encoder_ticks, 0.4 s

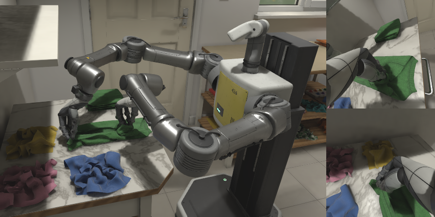R joints 96 38 -80 65 -96 71 -82, 761 -17 845, 0 49 -87, 74 -59 -33, 0, tips 18 46 132, 25 61 135, 6 62 135, -11 57 131. L joints 84 43 -60 104 -102 68 -152, 540 -49 847, 0 1 -100, -61 79 1, 0, tips 17 -43 136, 25 -56 136, 6 -55 135, -11 -51 132. Torso joints 476. Base. Camera 742 901 1457, -30 -82 -49, -95 31 5
3145,2483,1134,2787,957,2858,1114,0,18,46,132,25,61,135,6,62,135,-11,57,131,3009,2533,1366,3231,892,2826,320,0,17,-43,136,25,-56,136,6,-55,135,-11,-51,132,476,0,0,2048

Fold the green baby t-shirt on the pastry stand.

3088,2537,1178,2823,993,2788,1107,0,19,58,129,23,53,132,6,58,133,-11,57,131,3025,2478,1353,3188,896,2829,305,0,20,-66,128,22,-43,131,6,-50,132,-11,-51,132,476,0,0,2048
